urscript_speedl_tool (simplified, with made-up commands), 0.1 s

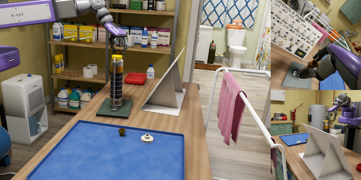R -69 219 1140, -1 100 1, 92 1 -39, 33, tips 16 24 122, 24 71 122, 6 72 123, -8 29 73, -18 31 65. Base. Camera 503, 2 34 94, 100 -5 0

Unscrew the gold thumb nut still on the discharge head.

speedl(in_tool([-0.004, 0.003, 0.003, 0.00, -0.02, 2.02]), a=5)
rq_move(163)
set_thumb([-0.012, -0.001, -0.001])
set_index([0.000, 0.000, 0.000])
set_middle([0.000, 0.000, 0.000])
set_ring([0.000, 0.000, 0.000])
set_little([0.000, 0.000, 0.000])
set_base([0.000, 0.000, 0.00])
